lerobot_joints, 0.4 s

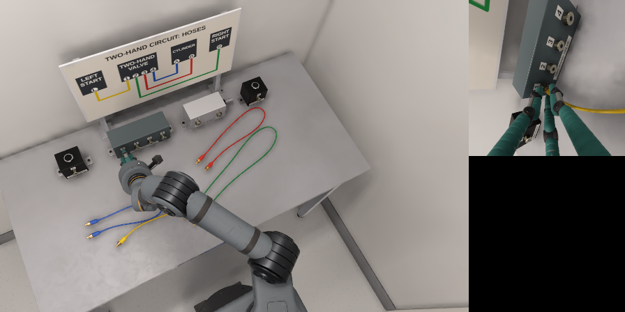R joints 23 -58 66 95 59 -42 -158, 749 155 60, 77 -1 -64, -32 -87 -38, 17. Torso joints 818. Camera 175 185 1326, 30 -27 -91, -46 -88 11
{"j1.pos": 23.1, "j2.pos": -57.7, "j3.pos": 66.5, "j4.pos": 94.9, "j5.pos": 59.4, "j6.pos": -42.1, "j7.pos": -157.8, "grip.pos": 13, "t1.pos": 817.6}

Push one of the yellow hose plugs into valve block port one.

{"j1.pos": 23.4, "j2.pos": -58.6, "j3.pos": 66.2, "j4.pos": 95.9, "j5.pos": 59.5, "j6.pos": -43.0, "j7.pos": -156.7, "grip.pos": 0, "t1.pos": 817.6}
